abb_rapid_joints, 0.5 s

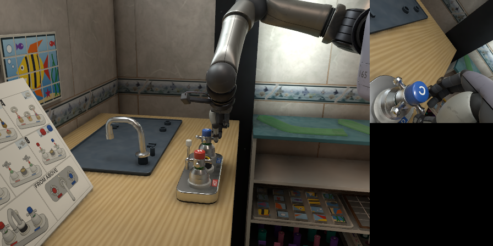R joints 109 28 47 103 96 91 -7, 432 -160 91, 0 0 -100, -28 -96 0, 20, tips 12 24 104, 20 56 105, 5 56 105, -8 34 55. Torso joints 825. Base. Camera 626 705 396, -12 -95 -29, -99 12 1
MoveAbsJ [108.8,27.6,47.4,102.9,96.3,91.2,-7.0], vmax, fine, tool0;
g_MoveTo 19.7;
Set_thumb [12.5,23.8,103.8];
Set_index [19.7,55.9,105.5];
Set_middle [5.2,56.2,105.2];
Set_ring [-8.2,34.0,55.3];
Set_torso [825.2];
Set_base [0.0,0.0,0.0];

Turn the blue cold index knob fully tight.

MoveAbsJ [110.5,27.8,48.2,101.0,97.2,92.8,-10.4], vmax, fine, tool0;
g_MoveTo 36.1;
Set_thumb [12.4,14.8,104.6];
Set_index [19.8,63.5,105.5];
Set_middle [5.2,63.8,105.2];
Set_ring [-8.2,34.1,55.3];
Set_base [0.0,-0.1,0.0];
